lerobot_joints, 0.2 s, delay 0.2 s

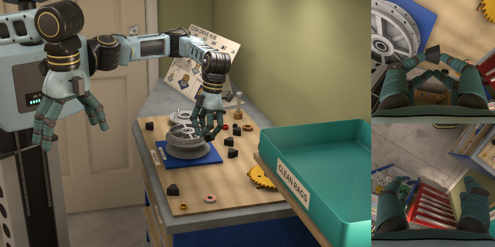R joints 132 17 -125 49 -47 102 114, 561 -191 372, 0 0 -100, 0 100 0, 112, tips 19 -66 131, 19 66 131, -19 66 131, -19 -66 131. L joints 73 84 -71 111 -80 88 19, 410 353 137, -1 -20 -98, 99 -12 1, 23, tips 18 19 130, 19 -20 131, -19 -7 126, -19 7 127. Torso joints 718. Base. Camera 1347 -639 785, -65 64 -41, 70 72 0
{"right_j1.pos": 131.7, "right_j2.pos": 17.0, "right_j3.pos": -125.4, "right_j4.pos": 49.5, "right_j5.pos": -47.5, "right_j6.pos": 101.9, "right_j7.pos": 114.3, "right_grip.pos": 100, "right_thumb_x.pos": 18.6, "right_thumb_y.pos": -65.9, "right_thumb_z.pos": 131.2, "right_index_x.pos": 18.6, "right_index_y.pos": 65.7, "right_index_z.pos": 131.2, "right_middle_x.pos": -18.6, "right_middle_y.pos": 65.7, "right_middle_z.pos": 131.2, "right_ring_x.pos": -18.6, "right_ring_y.pos": -65.7, "right_ring_z.pos": 131.2, "left_j1.pos": 73.3, "left_j2.pos": 84.2, "left_j3.pos": -70.9, "left_j4.pos": 110.8, "left_j5.pos": -80.0, "left_j6.pos": 88.2, "left_j7.pos": 19.5, "left_grip.pos": 21, "left_thumb_x.pos": 18.1, "left_thumb_y.pos": 19.2, "left_thumb_z.pos": 130.1, "left_index_x.pos": 18.6, "left_index_y.pos": -20.4, "left_index_z.pos": 130.7, "left_middle_x.pos": -18.6, "left_middle_y.pos": -6.9, "left_middle_z.pos": 126.4, "left_ring_x.pos": -18.6, "left_ring_y.pos": 6.9, "left_ring_z.pos": 126.7, "t1.pos": 717.7, "forward.pos": 0.0, "left.pos": 0.0, "turn_left.pos": 0.0}

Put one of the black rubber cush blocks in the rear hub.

{"right_j1.pos": 131.5, "right_j2.pos": 16.8, "right_j3.pos": -125.4, "right_j4.pos": 49.0, "right_j5.pos": -47.5, "right_j6.pos": 101.9, "right_j7.pos": 114.1, "right_grip.pos": 100, "right_thumb_x.pos": 18.6, "right_thumb_y.pos": -65.8, "right_thumb_z.pos": 131.2, "right_index_x.pos": 18.6, "right_index_y.pos": 65.7, "right_index_z.pos": 131.2, "right_middle_x.pos": -18.6, "right_middle_y.pos": 65.7, "right_middle_z.pos": 131.2, "right_ring_x.pos": -18.6, "right_ring_y.pos": -65.7, "right_ring_z.pos": 131.2, "left_j1.pos": 72.9, "left_j2.pos": 98.7, "left_j3.pos": -69.8, "left_j4.pos": 123.1, "left_j5.pos": -74.8, "left_j6.pos": 87.8, "left_j7.pos": 17.0, "left_grip.pos": 8, "left_thumb_x.pos": 18.1, "left_thumb_y.pos": 9.0, "left_thumb_z.pos": 126.5, "left_index_x.pos": 18.6, "left_index_y.pos": -3.8, "left_index_z.pos": 124.8, "left_middle_x.pos": -18.6, "left_middle_y.pos": -4.4, "left_middle_z.pos": 125.1, "left_ring_x.pos": -18.6, "left_ring_y.pos": 5.1, "left_ring_z.pos": 126.0, "t1.pos": 717.6, "forward.pos": 0.0, "left.pos": 0.0, "turn_left.pos": 0.0}
